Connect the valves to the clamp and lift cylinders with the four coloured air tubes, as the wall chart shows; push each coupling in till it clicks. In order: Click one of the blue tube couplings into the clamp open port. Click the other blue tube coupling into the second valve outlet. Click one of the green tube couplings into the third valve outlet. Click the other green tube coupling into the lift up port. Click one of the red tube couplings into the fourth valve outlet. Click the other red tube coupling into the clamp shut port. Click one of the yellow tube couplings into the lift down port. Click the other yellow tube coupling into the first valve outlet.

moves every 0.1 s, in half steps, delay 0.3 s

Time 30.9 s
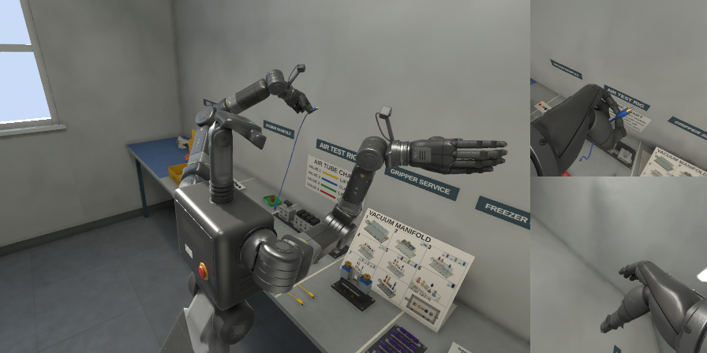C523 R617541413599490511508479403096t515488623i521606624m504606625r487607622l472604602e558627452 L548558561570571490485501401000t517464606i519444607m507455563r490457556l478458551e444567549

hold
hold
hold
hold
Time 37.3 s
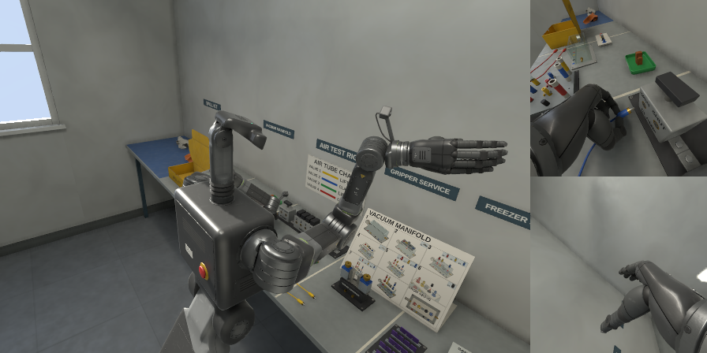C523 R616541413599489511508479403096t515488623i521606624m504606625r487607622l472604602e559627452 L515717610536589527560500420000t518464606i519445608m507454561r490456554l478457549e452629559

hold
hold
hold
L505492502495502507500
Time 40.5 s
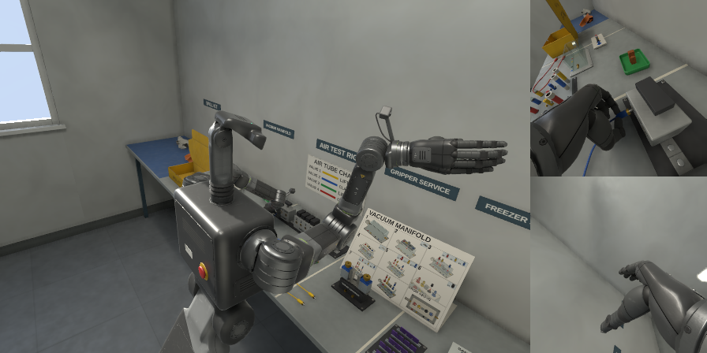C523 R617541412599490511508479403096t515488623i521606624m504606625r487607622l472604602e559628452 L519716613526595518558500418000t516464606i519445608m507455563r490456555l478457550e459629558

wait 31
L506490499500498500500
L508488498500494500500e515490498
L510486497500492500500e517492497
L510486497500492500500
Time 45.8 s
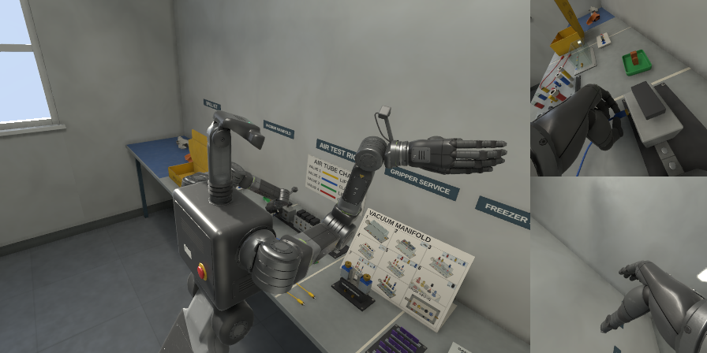C523 R616541412599489511508479403096t515488623i521606624m504606625r487607622l472604602e559628452 L521714613523595519563500422000t512462606i518443609m507455563r490456555l478457550e464629556

hold
hold
L514494497t505485491i503517490
L505494493t500499500i500501500
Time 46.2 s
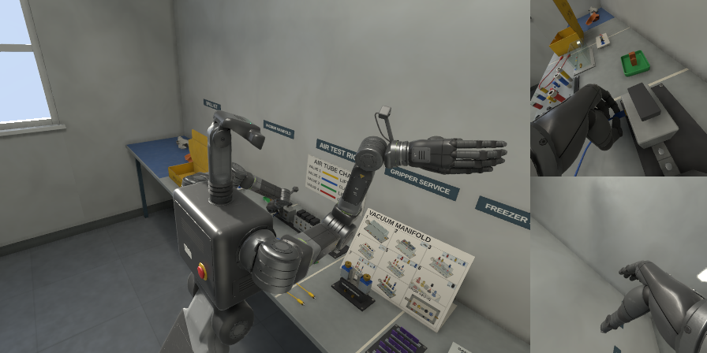C523 R616541412599489511508479403096t515488623i521606624m504606625r487607622l472604602e559628452 L522714614523595520563500422000t512462605i518443609m507455563r490456555l478457550e465630556

L504494491t500501500i500499500
Lt500502500i499499500
Lt500502499i500500499
L505492493t500503500i500500499
L503472494t502506500i500497498m500501504r500502504l500500502
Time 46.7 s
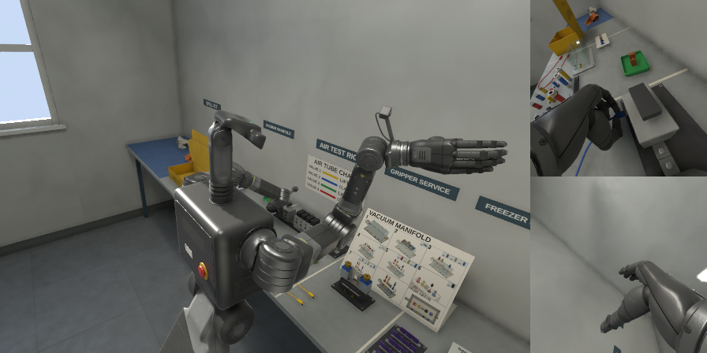C523 R617541413599490511508479403096t515488623i521606624m504606625r487607622l472604602e559628452 L522714614524595520563500422000t512463606i518441610m507455563r490456555l478457550e464629557

L502450492500502500500t504505501i500498497m500502507r500501503l501502505
L506434478500512500500t504503501m500502507r500501505l501503506e469458515
L508434461500524500500t503501501m500500506r500503504l500501503e461452517
L512446445498534501500i500501500m500499505r500503504l500500502
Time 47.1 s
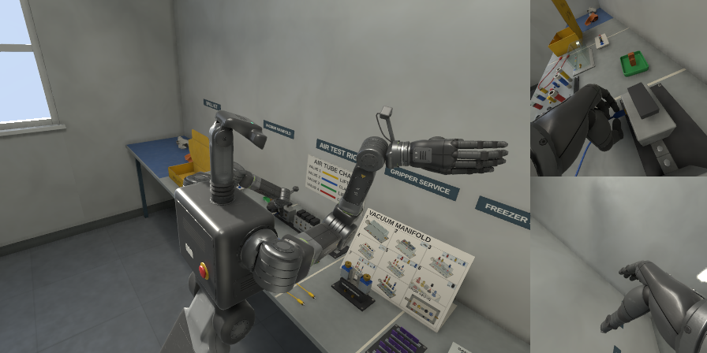C523 R617541412599490511508479403096t515488623i521606624m504606625r487607622l472604602e559627452 L523712613524595519562500422005t512466605i518437610m507456564r490457556l478458551e463628557

L514464439499538503500t501500500r500501505l500500502
L515478437499538503500t501500500
L515486434499540503500r500500502l500500502
L517492433499540503500r500500501l500500501
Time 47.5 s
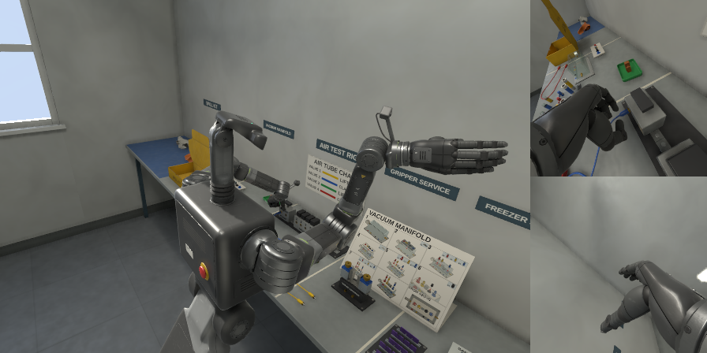C523 R617541412599490511508479403096t515488623i521606624m504606625r487607622l472604602e559627452 L524700606527595515551500414008t516469606i518436607m507457572r490460562l478460556e456620560

L519494432499540503500e480490502
L518496430501538502500e489490501
L518496430500538500500l501501501e489490501
L516500431499538503500
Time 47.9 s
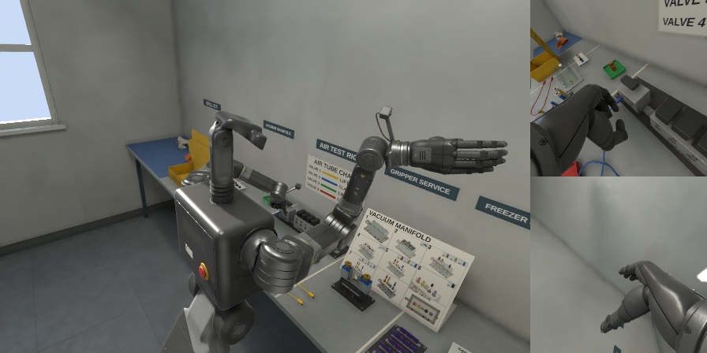C523 R617541413599490511508479403096t515488623i521606624m504606625r487607622l472604602e559627452 L528698594528596508525500403008t517469606i518437607m507456574r490460566l478460558e450617561

L519496432499540503500
L517500433499540503500
L517502433498538501500
L518508430500540500500e504498500
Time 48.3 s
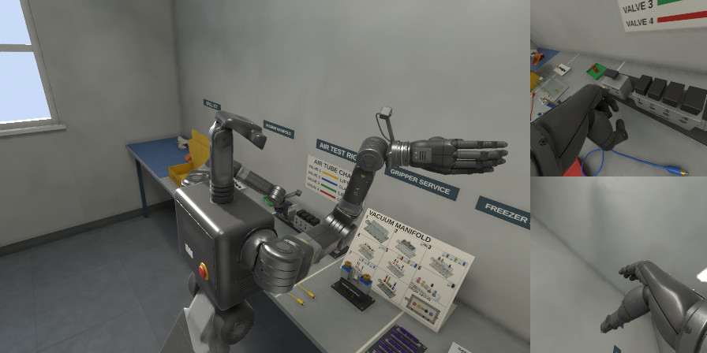C523 R617541412599490511508479403096t515488623i521606624m504606625r487607622l472604602e559628452 L531697580527596500499501400008t517469606i518437607m507456574r490460566l479461559e448615561

L517512433501538502500
L515524446501532502500
L512534456501524502500
L506540474500514500500
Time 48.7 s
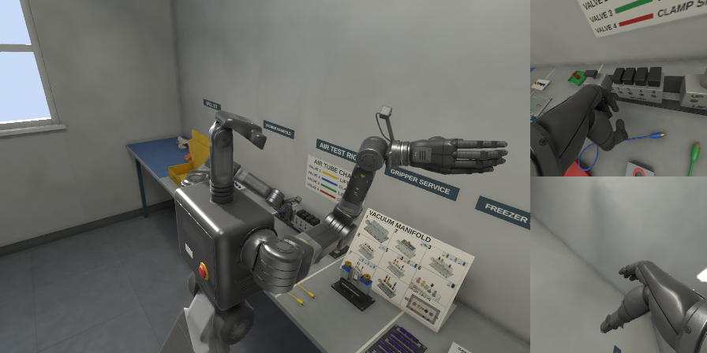C523 R617541413599490511508479403096t515488623i521606624m504606625r487607622l472604602e559628452 L535698566525596493472500404008t517469606i518437607m507456574r490460566l479461559e447616561

L503536489
L499522498
L499506498500500500500
hold
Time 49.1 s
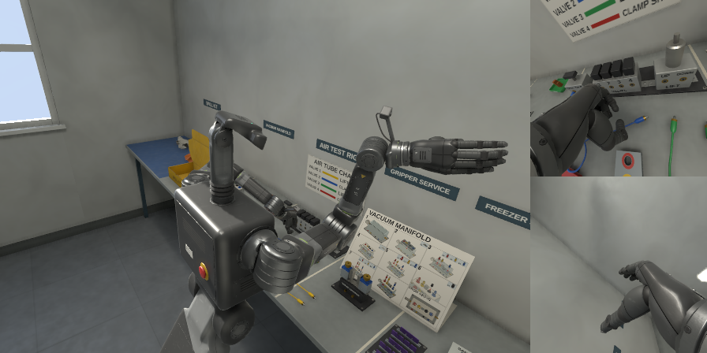C523 R617541412599490511508479403096t515488623i521606624m504606625r487607622l472604602e559627452 L537705557522597489455500411008t517469606i518437607m507456574r490460566l479461559e450618561

hold
hold
L505510497t500503500i500498500
L511522496500502500500
L517538493501504502500t500502500e528520493
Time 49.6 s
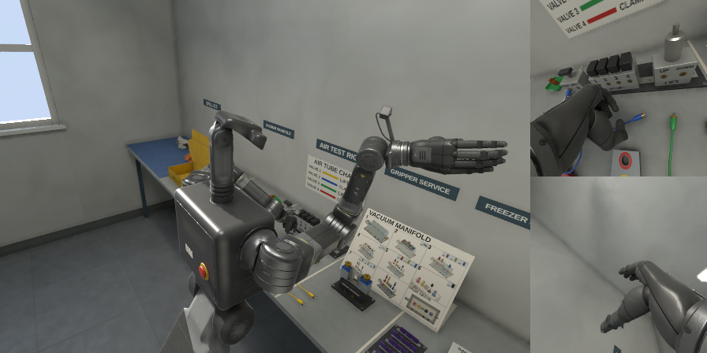C523 R617541413599490511508479403096t515488623i521606624m504606625r487607622l472604602e559627452 L537708557522597489455500411008t517469606i518437607m507456574r490460566l479461559e451620561

L521546493e538524490
L521554493e537530488
L518550492e532536487
L512538493500502500500e524528489
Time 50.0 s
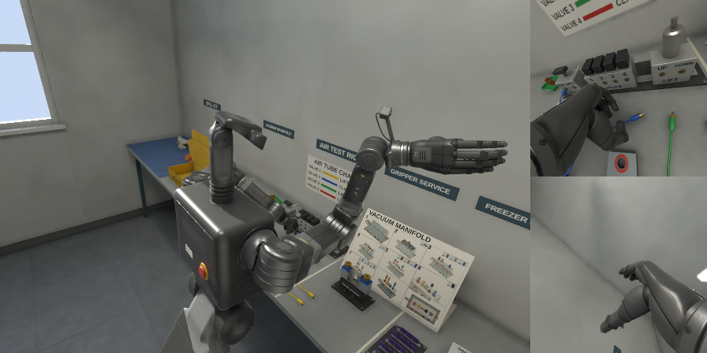C523 R617541413599490511508479403096t515488623i521606624m504606625r487607622l472604602e559627452 L539712557522597488454500411011t517472606i518435607m507456574r490460566l479461559e454623560

L508524493e514520492
L502510499502500499500e507508496
L500502496
hold
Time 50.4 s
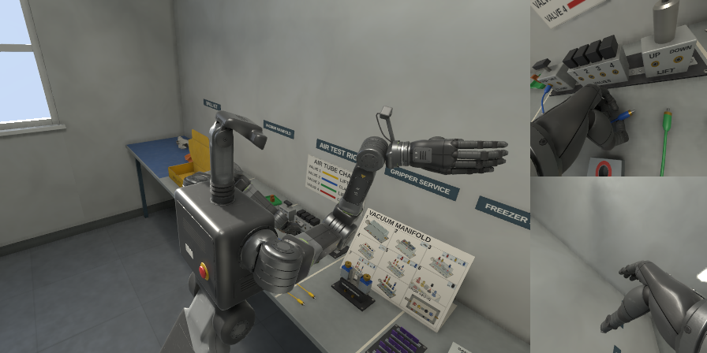C523 R617541413599490511508479403096t515488623i521606624m504606625r487607622l472604602e559627452 L543723556521597488453500412011t517472606i518435607m507456574r490460566l479461559e460629558

L501498497
hold
Lt500495500i500504500
hold
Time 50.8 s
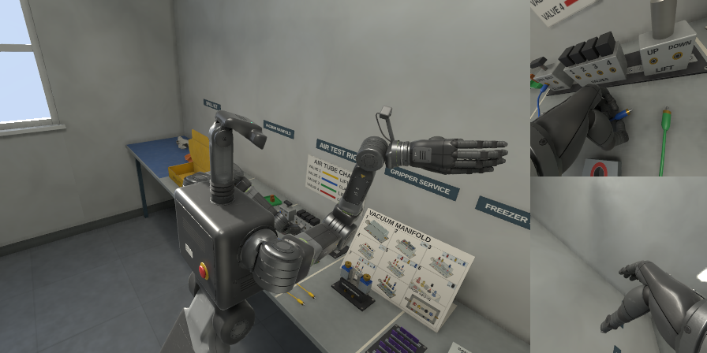C523 R617541412599490511508479403096t515488623i521606624m504606625r487607622l472604602e559627452 L543724556522597489453500412011t517472606i518435607m507456574r490460566l479461559e461630557

Li500505500
Lt500498500i500505500
Li501505500
Lt500498500i501505500
Lt501497498i501504498
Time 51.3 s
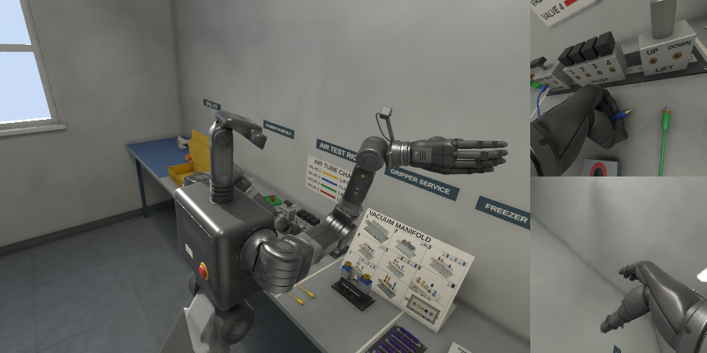C523 R617541412599490511508479403096t515488623i521606624m504606625r487607622l472604602e559627452 L544724556522597489453500412005t517467606i518439608m507456574r490460566l479461559e461630557

Lt502486491i503513491m500500498r500499498l500500498
Lt503476484i505521483m500500497r500500497
Lt504475482i506523481m500500497r500500497l501500497
Lt504474482i506524481m500500497r500500497
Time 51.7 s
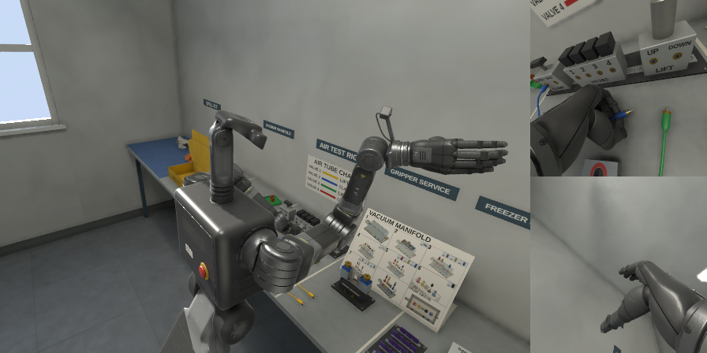C523 R617541412599490511508479403096t515488623i521606624m504606625r487607622l472604602e559627452 L544724556522597489453500412002t518466607i519443608m507456574r490460566l479461559e461630557

Lm500500497r500500497l501499498
Lt503475483i506525481m500500497r500500497l500500498
Lm500500497r500500497l500500498
hold
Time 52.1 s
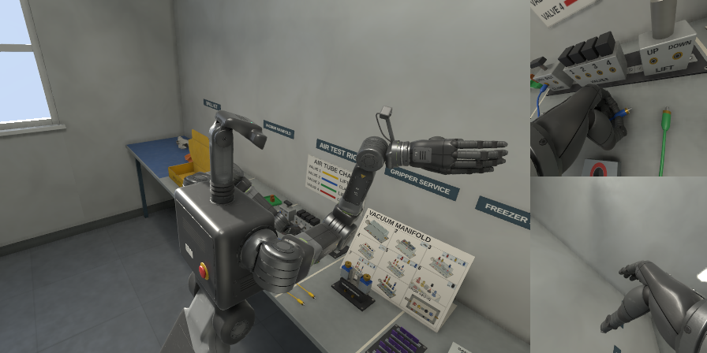C523 R617541413599490511508479403096t515488623i521606624m504606625r487607622l472604602e559627452 L543724556522597489453500412000t519463605i519444607m507456570r490460563l479461556e461630557

Lm500500497r500499497l500499498
hold
L499482498i506525480m500500497l500499498
L499458498m500499498r499499499
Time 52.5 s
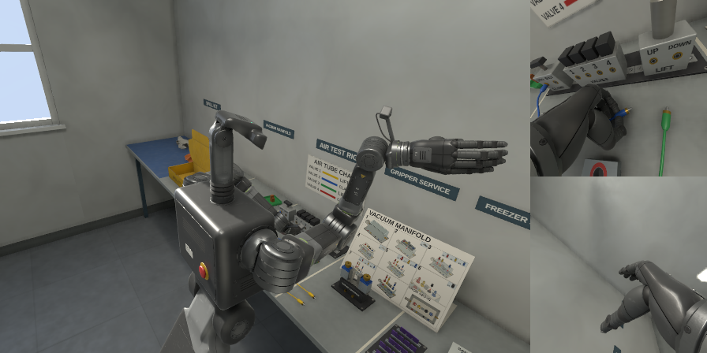C523 R617541412599490511508479403096t515488623i521606624m504606625r487607622l472604602e559627452 L544724556522597489453500412000t518463605i519443607m507456567r490460559l479460554e461630557

L498438501499490498500
L494432506498478497500
L492436509499468494500r500499499l500499499e492474507
L493444511499462494500
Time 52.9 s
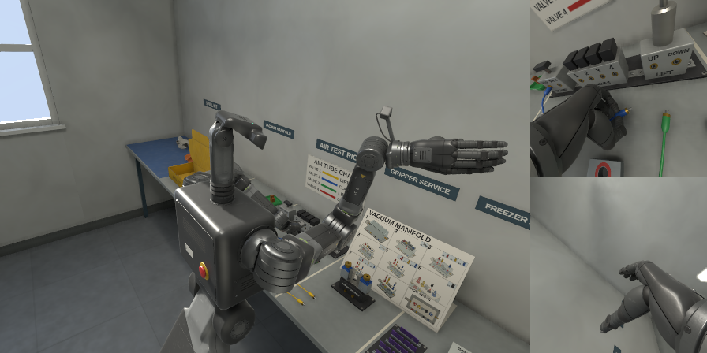C523 R617541413599490511508479403096t515488623i521606624m504606625r487607622l472604602e559627452 L544720556522597489453500412000t518463605i519443607m507456563r490459557l479459552e460628558

L493452511499460494500
L495452512499460494500
L493456513498462492500
L492460514498462492500
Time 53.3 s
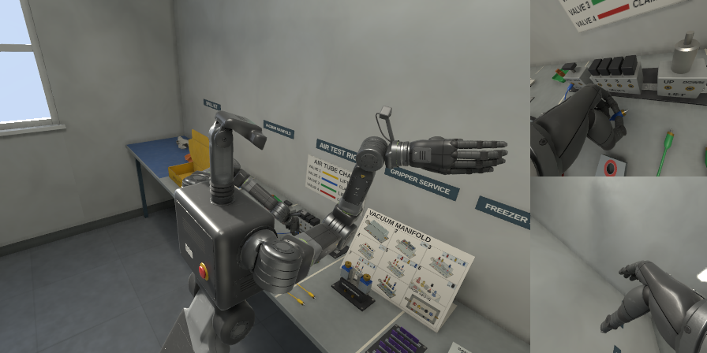C523 R617541412599490511508479403096t515488623i521606624m504606625r487607622l472604602e559628452 L542708558528596493474501403000t518463605i519443607m507455563r490458556l478458551e458623559

L489468522501462493500e504494500
L488480527501462493500e512496498
L486494533502460492500
L486508533502460492500
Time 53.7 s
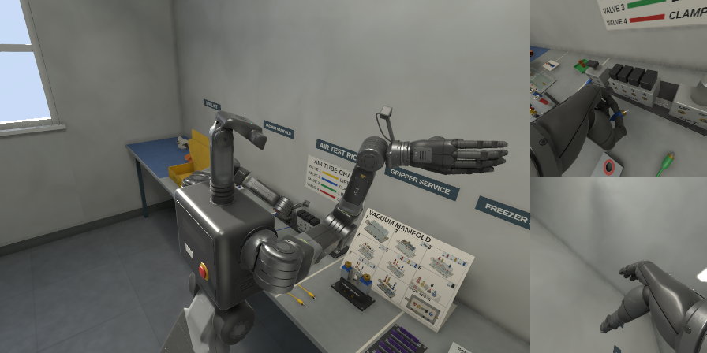C523 R617541412599490511508479403096t515488623i521606624m504606625r487607622l472604602e559627452 L541700562534594500501500400000t518463605i519443607m507455563r490458556l478458551e457622559

L488520527503462494500i506526479r500499500
L489530522503462494500
L491536517503462494500
L491538517503460494500
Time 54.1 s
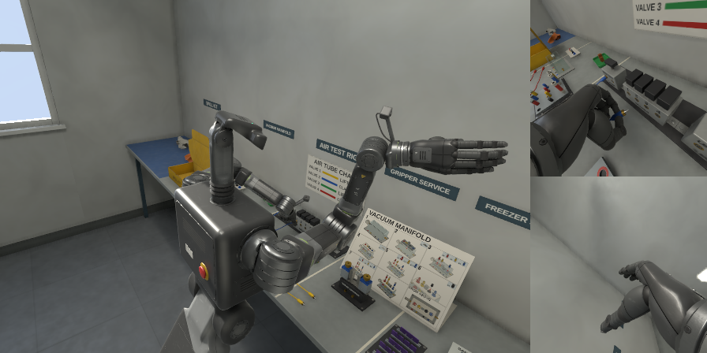C523 R617541412599490511508479403096t515488623i521606624m504606625r487607622l472604602e559628452 L539699569537592511528500404000t518463605i519443607m507455563r490458556l478458551e459623559

L501544518503466494500e528548480
L514552524504476495500e534552474
L521550525503486498500
L522538519
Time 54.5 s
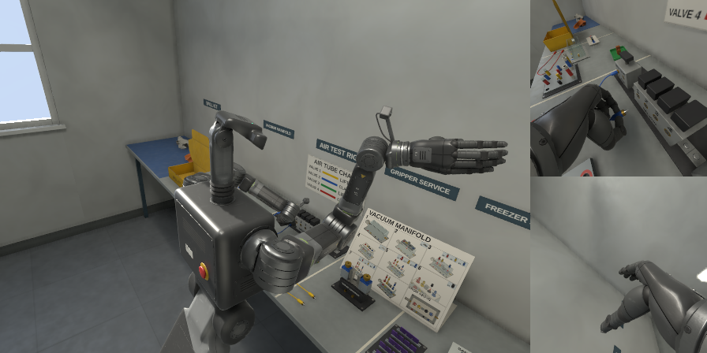C523 R617541412599490511508479403096t515488623i521606624m504606625r487607622l472604602e559627452 L537707574537590523553500415000t518463605i519443607m507455563r490457556l478458551e464629557

L517522509
hold
hold
hold
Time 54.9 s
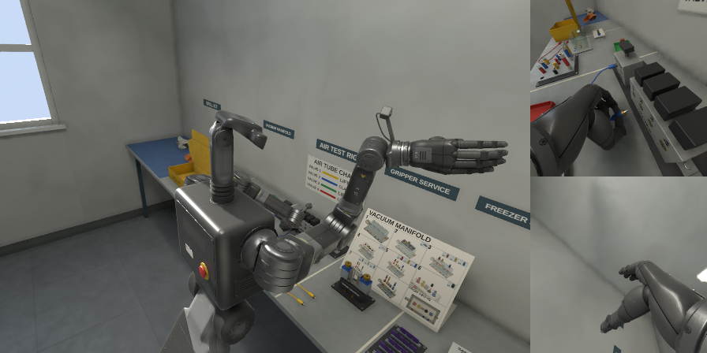C523 R617541413599490511508479403096t515488623i521606624m504606625r487607622l472604602e559627452 L541717579536589528560501420000t518463605i519443607m507455563r490457556l478458551e470638552

hold
L506494503494500506500
L513490507489502513500
L517486509485502518500
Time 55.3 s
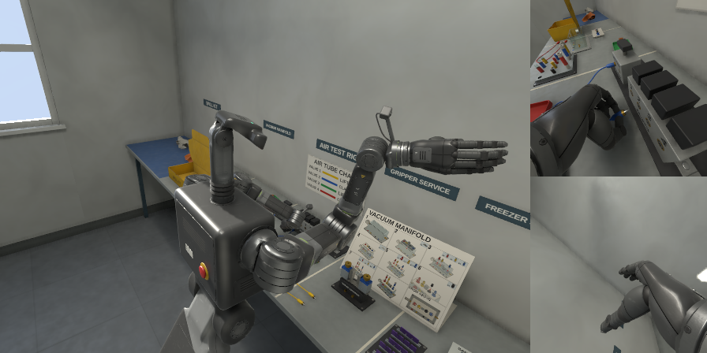C523 R617541412599490511508479403096t515488623i521606624m504606625r487607622l472604602e559627452 L542717579536589528560501420000t518463605i519443607m507455563r490457556l478458551e471639551

L514488508487502517500
L512490505492500509500
hold
hold
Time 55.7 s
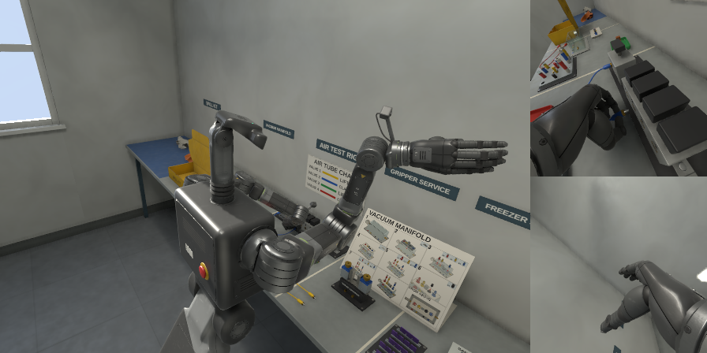C523 R617541412599490511508479403096t515488623i521606624m504606625r487607622l472604602e559627452 L544716580528594520559500419000t518463605i519443607m507455563r490457556l478458551e474637550

hold
L500498500
L501498502
L503496501
L503496501
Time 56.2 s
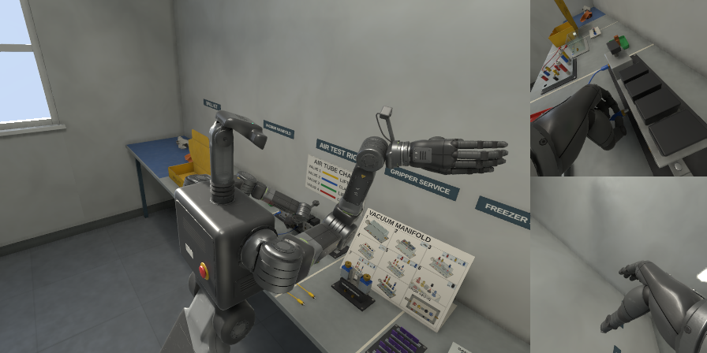C523 R617541412599490511508479403096t515488623i521606624m504606625r487607622l472604602e559627452 L545715581526595518559499419000t518463605i519443607m507455563r490457556l478458551e477637549

Lt503476484i506526478
L503498501
L503498501
L505498502
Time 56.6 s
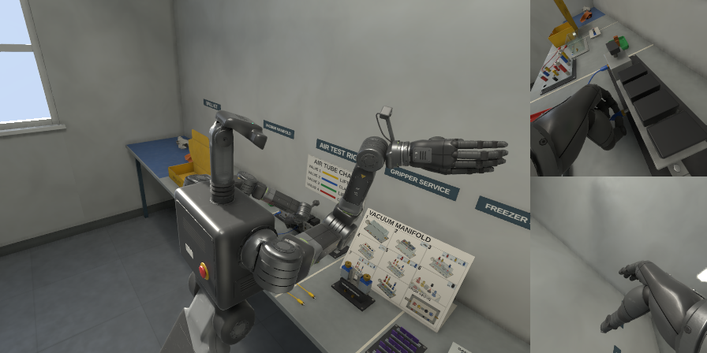C523 R617541412599490511508479403096t515488623i521606624m504606625r487607622l472604602e559627452 L546715581526595518559499419000t518463605i519443607m507455563r490457556l478458551e477637549

hold
hold
L503496501
hold
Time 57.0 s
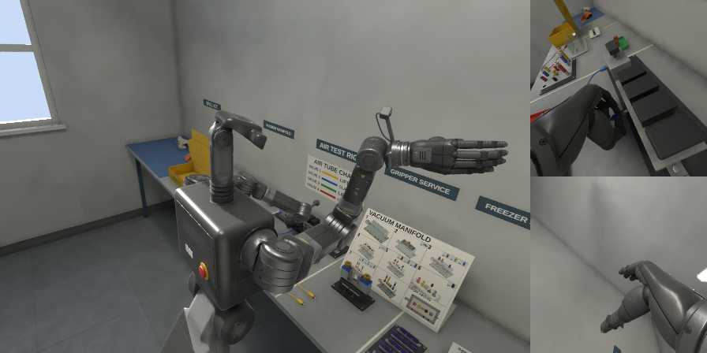C523 R617541412599489511508479403096t515488623i521606624m504606625r487607622l472604602e559627452 L546716582525595518559499419000t518463605i519443607m507455563r490457556l478458551e478637549

hold
hold
hold
L503494498
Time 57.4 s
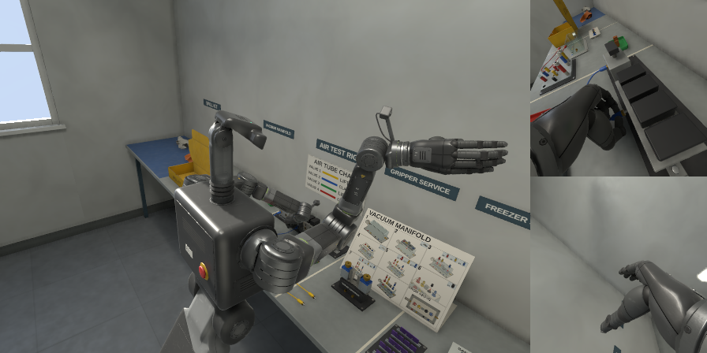C523 R617541412599490511508479403096t515488623i521606624m504606625r487607622l472604602e559627452 L546716582525595518559499419000t517463605i519443607m507455563r490457556l478458551e478637549

L505492497501498502500
L507490496501496502500
L507490496
L511488499
L513490499
L517490502
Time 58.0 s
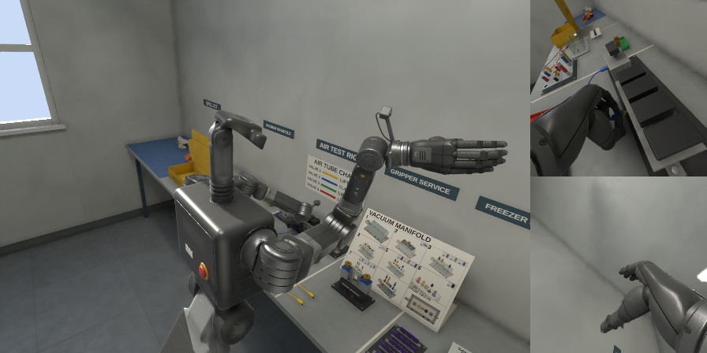C523 R617541413599490511508479403096t515488623i521606624m504606625r487607622l472604602e559628452 L546715582524595518560500420000t517463605i519443607m507455563r490457556l478458551e479637548

L520490503
L523488503i507526476
L524490502
L525490504
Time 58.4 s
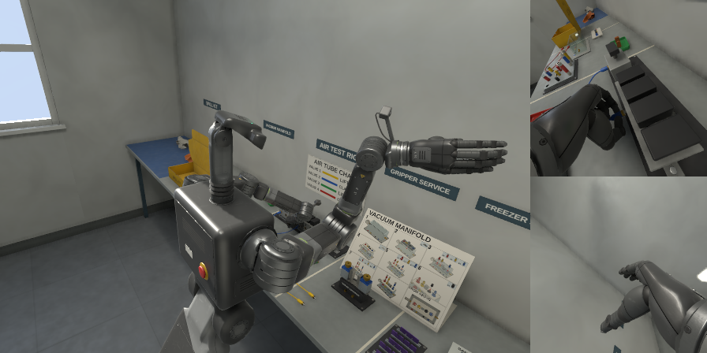C523 R616541413599489511508479403096t515488623i521606624m504606625r487607622l472604602e559627452 L546715582523595519561500421000t517462605i519443608m507455563r490457556l478458551e480637547

L527490503t506476482i506526479
L527490503
L530490504
hold
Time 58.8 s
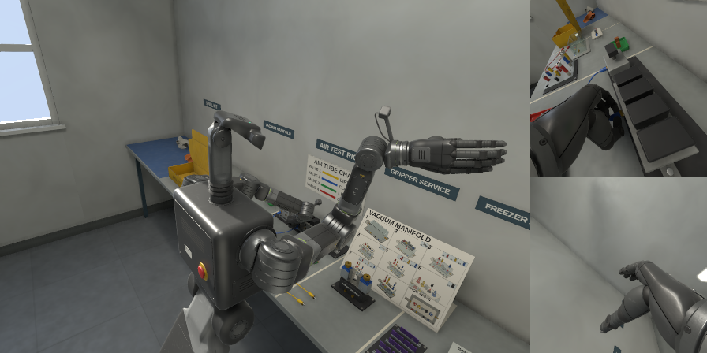C523 R616541412599489511508479403096t515488623i521606624m504606625r487607622l472604602e558628452 L547715582523595519561500421000t515462605i518442608m507455563r490457556l478458551e481638546

hold
hold
L526492501
L529492502
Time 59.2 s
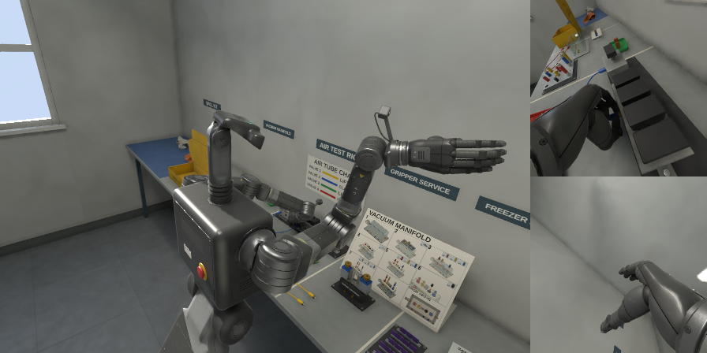C523 R616541412599489511508479403096t515488623i521606624m504606625r487607622l472604602e559628452 L548714583523595519562500421000t512461604i518441608m507455563r490457556l478458551e482638546

L531492503
L531492501
hold
L527492499
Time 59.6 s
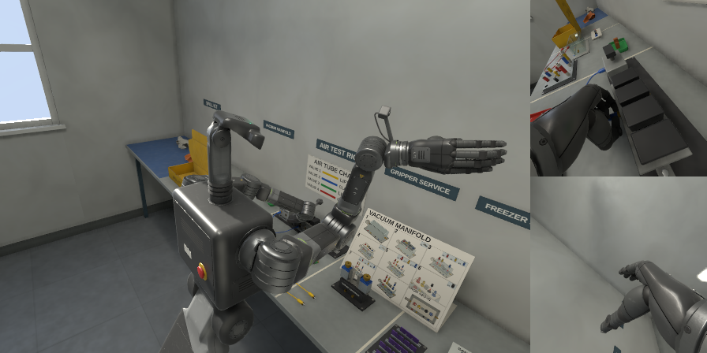C523 R616541412599489511508479403096t515488623i521606624m504606625r487607622l472604602e559628452 L549715583523595519562501421000t512460604i518441608m507455563r490457556l478458551e483638545

hold
hold
L516492496e505490502
L507494492
L505494493
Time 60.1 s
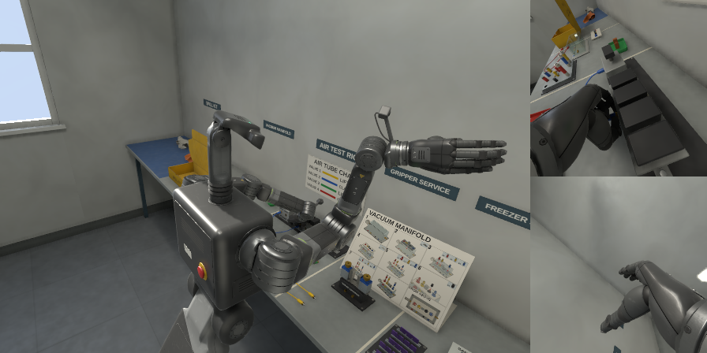C523 R616541412599489511508479403096t515488623i521606624m504606625r487607622l472604602e559628452 L549715584523595519562501421000t511460604i518441608m507455563r490457556l478458551e483638545

hold
hold
hold
L499496498500500500500
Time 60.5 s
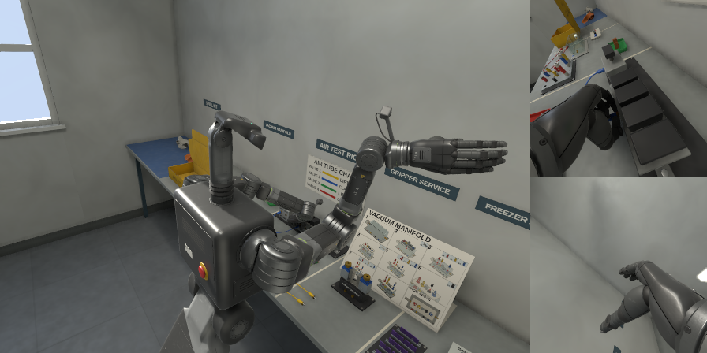C523 R617541413599490511508479403096t515488623i521606624m504606625r487607622l472604602e559628452 L549715583524595519561500421000t513461604i519441608m507455563r490457556l478458551e482637546

hold
L501496497
hold
L499496498
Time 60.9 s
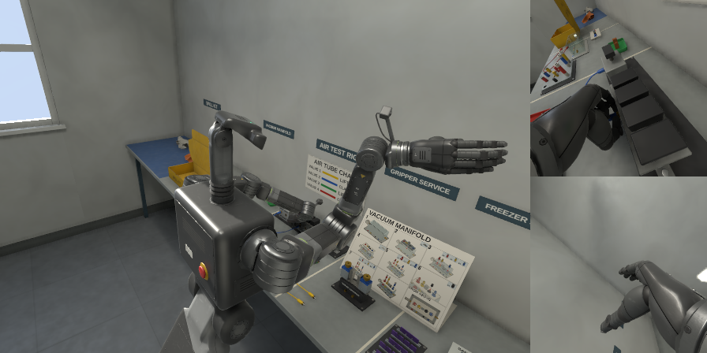C523 R617541412599490511508479403096t515488623i521606624m504606625r487607622l472604602e559628452 L549715583524595519561500421000t513461604i519441608m507455563r490457556l478458551e482637546

hold
hold
hold
hold
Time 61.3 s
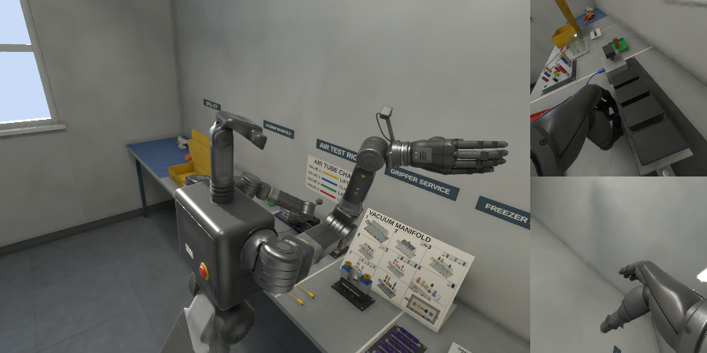C523 R617541412599490511508479403096t515488623i521606624m504606625r487607622l472604602e559627452 L549715583524595519561500421000t514461604i519441608m507455563r490457556l478458551e482637547

Lt503487492i502516491
Lt500499500i500501500
Lt500501500i499499500
L501498497t501501500i499498500
Lt501502499i500498499
Lt501502499i500498499
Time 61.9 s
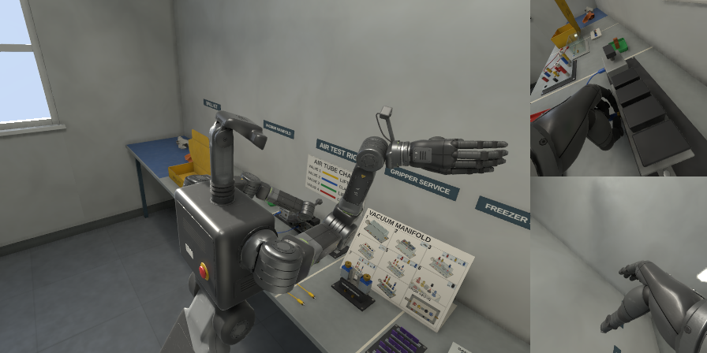C523 R617541412599490511508479403096t515488623i521606624m504606625r487607622l472604602e559627452 L548715583524595519561500421000t513462605i520442608m507455563r490457556l478458551e481637547

Lt500504500i499497500
Lt500503500i499498500
Lt501503501i499500500m500501504r500501502l500501501
Lt502502501m500500506r500500504l501502505
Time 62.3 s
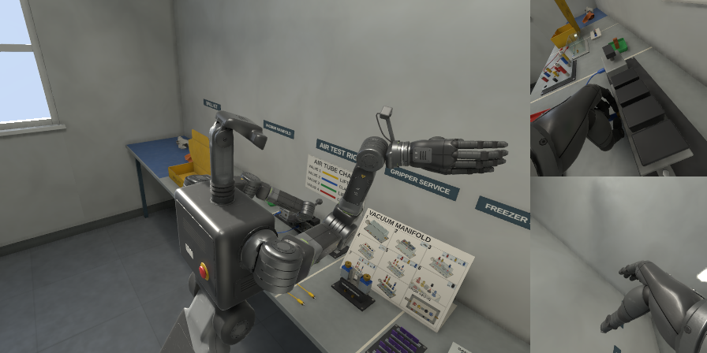C523 R617541412599490511508479403096t515488623i521606624m504606625r487607622l472604602e559627452 L549715583524595519561500421003t514464604i519439608m507455563r490457556l478458551e481637547

Lt503501502m500500506r500501503l500501504
Lt502501501m499500506r500502506l500501503
L500496496m499501505l501502503
L501494493501500497500m500500502r500500503l501502503
